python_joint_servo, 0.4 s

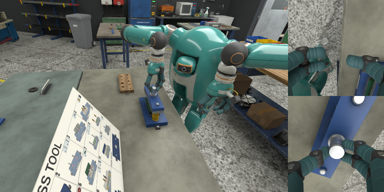R joints 104 30 -68 96 96 -95 -92, 401 45 158, 2 0 -100, -100 -1 -2, 16, tips 0 -17 145, 12 17 146, -12 14 145. L joints 94 100 -72 126 -72 87 22, 348 330 175, 0 -1 -100, 89 -45 0, 30, tips 0 24 130, 12 -23 131, -12 -23 131. Torso joints 471. Base. Camera 834 517 553, -51 -65 -57, -80 60 3
right.servo_j([1.822, 0.521, -1.194, 1.681, 1.669, -1.660, -1.602])
right.gripper.move(0.016)
right.move_thumb(0.000, -0.017, 0.145)
right.move_index(0.012, 0.017, 0.146)
right.move_middle(-0.012, 0.014, 0.145)
left.servo_j([1.649, 1.741, -1.257, 2.203, -1.257, 1.523, 0.377])
left.gripper.move(0.030)
left.move_thumb(0.000, 0.024, 0.130)
left.move_index(0.012, -0.023, 0.131)
left.move_middle(-0.012, -0.023, 0.131)
torso.move(0.471)
base.move(0.000, 0.000, 0.000)

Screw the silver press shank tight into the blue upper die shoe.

right.servo_j([1.847, 0.543, -1.223, 1.697, 1.699, -1.636, -0.729])
right.gripper.move(0.000)
right.move_thumb(0.000, 0.004, 0.134)
right.move_index(0.012, 0.000, 0.140)
right.move_middle(-0.012, 0.002, 0.141)
left.servo_j([1.652, 1.743, -1.254, 2.208, -1.256, 1.525, 0.380])
left.move_middle(-0.012, -0.024, 0.131)
